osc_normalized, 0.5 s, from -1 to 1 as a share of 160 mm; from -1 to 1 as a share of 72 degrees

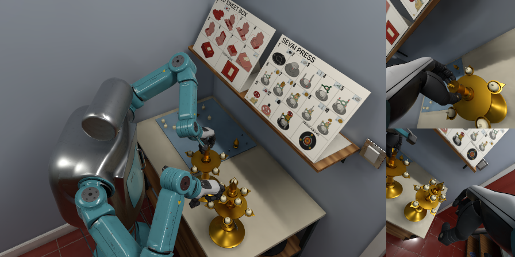R 428 -203 418, 0 0 -100, 90 44 0, 31, tips 16 15 107, 16 78 107, 6 43 74. L 421 135 304, 0 0 -100, -57 -82 -1, 33, tips 15 -22 125, 24 -70 126, 6 -70 125. Base. Camera 420 -787 1347, -4 70 -71, 100 5 -1

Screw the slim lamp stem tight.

[0.000, 0.000, 0.000, 0.000, 0.000, 0.000, 0.37, 0.000, 0.000, 0.000, 0.000, 0.000, 0.000, 0.000, 0.000, 0.000, 0.004, -0.004, 0.001, -0.005, 0.001, -0.293, 0.76, 0.002, -0.048, -0.007, -0.001, 0.030, -0.003, 0.000, 0.032, 0.000, 0.000, 0.000, 0.000]
